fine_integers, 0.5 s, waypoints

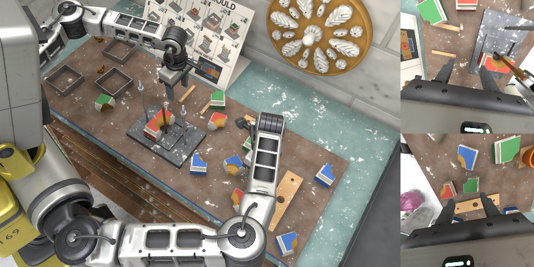R 508 -263 992, 0 0 -100, 97 24 0, 59. L 509 98 993, 0 1 -100, -97 -25 0, 59. Base. Camera 87 -518 1893, 35 42 -84, 77 -64 0
50802,-26311,99234,19373,24696,-21,5913,50920,9826,99253,-24755,19277,72,5909,0,0,0

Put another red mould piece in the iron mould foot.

50892,-26068,99243,19366,24693,-57,5913,50906,9969,99253,-24764,19284,36,5909,-1,4,-171
